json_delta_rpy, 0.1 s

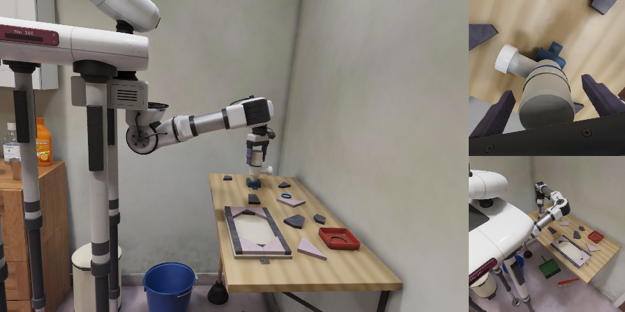R 723 231 124, 0 0 -100, -84 -54 0, 93. Base. Camera 233 -1011 463, 29 93 -24, 96 -27 9

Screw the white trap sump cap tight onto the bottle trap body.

{"arm": {"position": {"x": 0.0, "y": 0.1, "z": 9.0}}}
